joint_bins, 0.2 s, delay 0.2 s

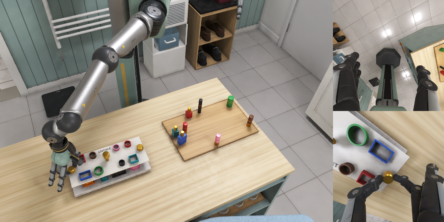R joints 69 115 -125 26 -69 52 122, -170 -847 89, 1 0 -100, -39 -92 0, 20, tips 0 -21 145, 23 89 140, 0 17 147, -23 87 141. L joints 143 10 -119 97 -67 50 -96, 484 29 315, 0 0 -100, 0 -100 0, 126, tips 0 76 145, 23 -74 147, 0 -74 147, -23 -74 147. Torso joints 725. Base. Camera 256 -1425 1122, -6 66 -75, 100 10 0

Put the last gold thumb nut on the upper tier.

128 128 128 128 128 128 128 38 128 122 130 128 127 129 128 136 130 128 127 129 128 128 128 128 128 128 128 255 128 128 128 128 128 128 128 128 128 128 128 128 128 128 128 128
